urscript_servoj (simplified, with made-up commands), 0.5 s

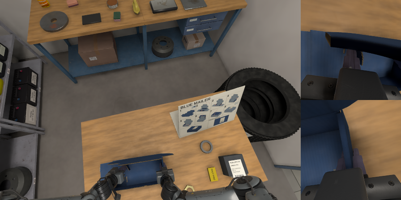R joints 19 24 -123 85 46 -54 68, 157 -78 25, 47 12 -87, 25 -97 0, 13. L joints -11 45 -83 99 33 -28 76, 121 155 55, 42 -26 -87, 17 -92 36, 0. Torso joints 750. Base. Camera 216 6 997, 36 4 -93, 11 -99 0
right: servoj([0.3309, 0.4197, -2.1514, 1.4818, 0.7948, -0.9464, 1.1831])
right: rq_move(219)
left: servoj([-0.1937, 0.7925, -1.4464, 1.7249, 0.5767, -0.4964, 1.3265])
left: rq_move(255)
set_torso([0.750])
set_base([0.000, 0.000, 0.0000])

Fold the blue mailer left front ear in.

right: servoj([0.3277, 0.4104, -2.1635, 1.4648, 0.8183, -0.9368, 1.1799])
right: rq_move(236)
left: servoj([-0.3225, 0.9538, -1.5129, 1.7236, 0.6364, -0.3274, 1.3954])
